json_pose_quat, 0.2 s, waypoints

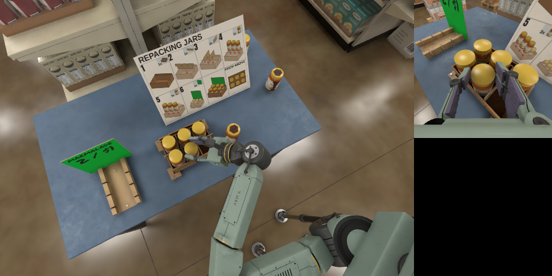R 736 58 109, 76 31 -57, 38 -93 0, 50. Base. Camera 563 184 823, 21 -25 -94, -76 -65 0
{"arm": {"position": [0.736, 0.058, 0.109], "rotation": [0.090, -0.869, -0.170, -0.456], "gripper": 0.050}, "base": [0.000, 0.000, 0.000]}

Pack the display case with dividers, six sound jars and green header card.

{"arm": {"position": [0.736, 0.057, 0.108], "gripper": 0.068}}
